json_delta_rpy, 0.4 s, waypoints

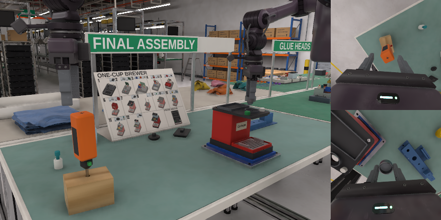R 372 -182 189, 0 0 -100, 57 -82 0, 41. L 516 523 266, 0 -1 -100, 70 -72 1, 69. Base. Camera 4 858 374, 59 -77 -23, -79 -61 1

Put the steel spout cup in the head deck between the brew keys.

{"right": {"position": {"x": -39.3, "y": 100.3, "z": 44.9}, "rotation": {"roll": 0.0, "pitch": 0.3, "yaw": 20.0}, "grip": 0.29}, "left": {"position": {"x": 6.2, "y": 17.7, "z": -0.9}, "rotation": {"roll": 0.6, "pitch": -0.1, "yaw": -15.9}}, "base": {"forward": 0.0, "left": -0.1, "turn_left": 0.0}}
